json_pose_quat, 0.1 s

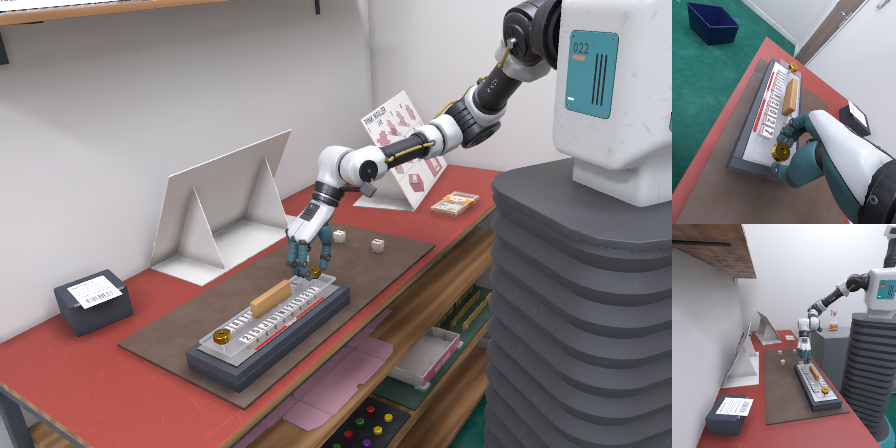R 377 -386 87, -1 -1 -100, 92 38 -1, 30, tips 15 25 124, 24 69 125, 6 69 125, -10 40 63, -22 41 56. Base. Camera 641 618 637, -28 -87 -40, -94 33 -7
{"arm": {"position": [0.377, -0.386, 0.087], "rotation": [0.001, -0.556, -0.831, 0.007], "gripper": 0.030, "thumb": [0.015, 0.025, 0.124], "index": [0.024, 0.069, 0.125], "middle": [0.006, 0.069, 0.125], "ring": [-0.010, 0.040, 0.063], "little": [-0.022, 0.041, 0.056]}, "base": [0.000, 0.000, 0.000]}

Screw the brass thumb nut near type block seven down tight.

{"arm": {"position": [0.378, -0.387, 0.087], "rotation": [0.002, -0.405, -0.914, 0.002], "gripper": 0.029, "ring": [-0.010, 0.040, 0.064], "little": [-0.021, 0.040, 0.056]}}
